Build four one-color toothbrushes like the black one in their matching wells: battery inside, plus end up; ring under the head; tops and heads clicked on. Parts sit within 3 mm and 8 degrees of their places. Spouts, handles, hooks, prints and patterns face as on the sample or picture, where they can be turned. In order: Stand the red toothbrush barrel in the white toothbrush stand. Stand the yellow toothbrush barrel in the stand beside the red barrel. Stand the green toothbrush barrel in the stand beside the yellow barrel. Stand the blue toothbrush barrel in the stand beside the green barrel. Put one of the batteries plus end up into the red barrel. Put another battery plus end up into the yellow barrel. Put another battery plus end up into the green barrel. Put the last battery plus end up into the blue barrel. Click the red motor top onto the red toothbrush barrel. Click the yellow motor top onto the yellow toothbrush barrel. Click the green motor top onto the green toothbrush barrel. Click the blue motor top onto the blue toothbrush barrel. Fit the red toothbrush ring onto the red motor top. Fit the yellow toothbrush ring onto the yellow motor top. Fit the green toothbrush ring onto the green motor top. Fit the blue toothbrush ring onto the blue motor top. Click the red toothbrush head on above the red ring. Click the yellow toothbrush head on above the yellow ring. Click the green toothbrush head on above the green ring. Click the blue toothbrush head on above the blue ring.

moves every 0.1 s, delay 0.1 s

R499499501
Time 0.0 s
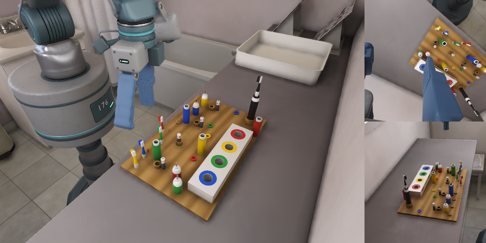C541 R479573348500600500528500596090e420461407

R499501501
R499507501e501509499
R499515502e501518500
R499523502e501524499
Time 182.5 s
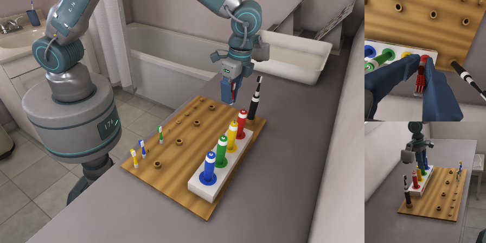C541 R542604398499600502565500576012e457504420

R517501496
R507502499
hold
hold
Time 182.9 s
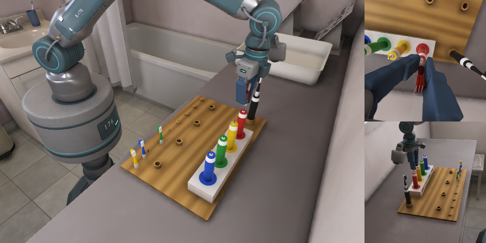C541 R551604396499600502566499575012e463511418

hold
hold
R499501499
R499503498
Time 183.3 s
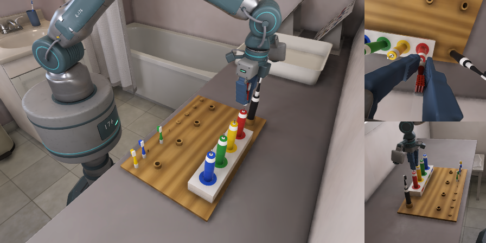C541 R551604396500600502566499575012e463511418

R499505498
R499504499
R499504500
R498504500
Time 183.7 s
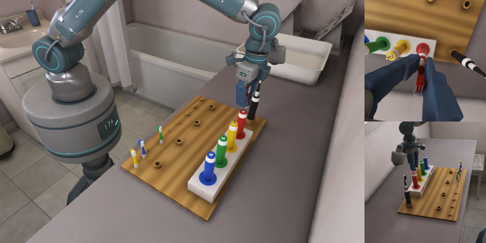C541 R551606395500600502566499575012e463512418

R498505501
R499505501
R499506501
R499507500
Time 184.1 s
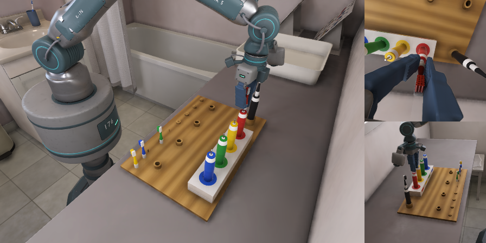C541 R551607395500600501566499575012e464512418

R499507500
R499506500
hold
hold
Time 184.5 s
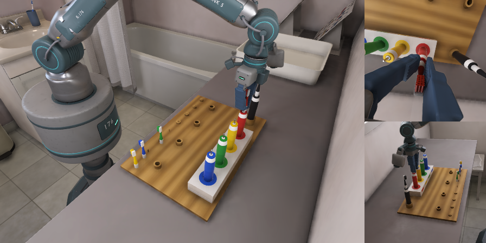C541 R551609395500600501566499575012e464512418

hold
R498508501
R498510501
R498512501
R498514500
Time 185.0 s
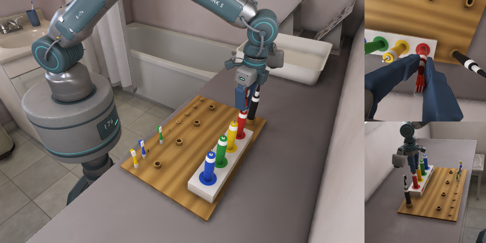C541 R551609395500600501566499575012e464513418

R499511500
hold
hold
R498507501
